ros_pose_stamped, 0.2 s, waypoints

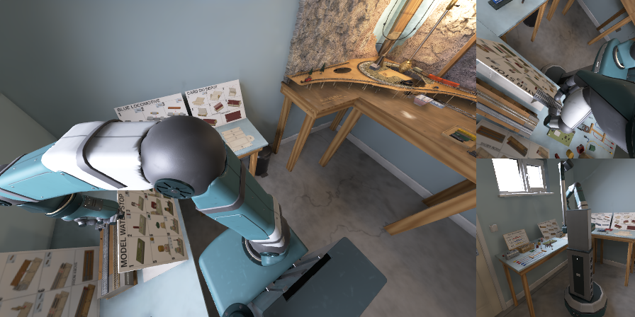R 346 392 362, 3 48 -88, -20 -85 -48, 10, tips 17 28 107, 18 61 108, 7 44 67. Base. Camera 4 132 858, 53 -34 -78, -54 -84 0
pose: {position: {x: 0.3461, y: 0.3924, z: 0.3616}, orientation: {x: -0.963, y: 0.103, z: 0.009, w: 0.249}}
gripper: {position: 0.0097}
thumb: {thumb_x: 0.0170, thumb_y: 0.0278, thumb_z: 0.1066}
index: {index_x: 0.0181, index_y: 0.0608, index_z: 0.1079}
middle: {middle_x: 0.0066, middle_y: 0.0442, middle_z: 0.0668}
base: {forward: 0.0000, left: 0.0000, turn_left: 0.000}

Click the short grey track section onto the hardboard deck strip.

pose: {position: {x: 0.3461, y: 0.3925, z: 0.3615}, orientation: {x: -0.963, y: 0.103, z: 0.009, w: 0.248}}
gripper: {position: 0.0074}
thumb: {thumb_x: 0.0166, thumb_y: 0.0291, thumb_z: 0.1058}
index: {index_x: 0.0186, index_y: 0.0576, index_z: 0.1066}
middle: {middle_x: 0.0066, middle_y: 0.0442, middle_z: 0.0669}
base: {forward: 0.0615, left: 0.0014, turn_left: 0.048}
